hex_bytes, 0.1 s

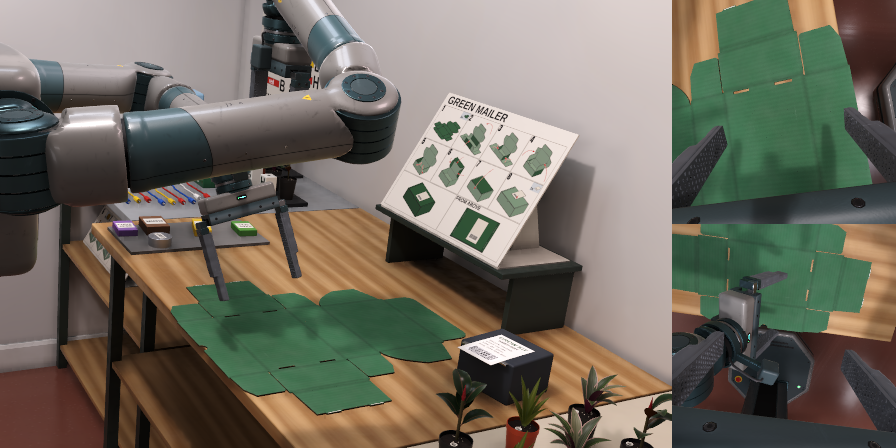R -67 336 1505, 0 100 0, 49 0 -87, 128. L -69 590 1526, 35 91 -22, -85 22 -48, 128. Base. Camera 721, 3 29 96, 99 -11 0

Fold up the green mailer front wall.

80080080080080080000079685F7DF7B67697E3000800800800
